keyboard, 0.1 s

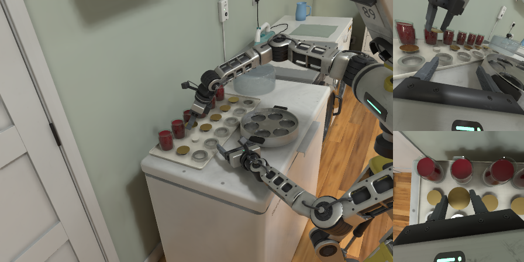R -92 678 1128, -45 88 12, 26 0 97, 51. L 56 722 1022, -40 9 91, 92 0 40, 90. Base. Camera 1619, -6 54 84, 99 10 0

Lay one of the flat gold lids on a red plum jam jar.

R> r6 x11
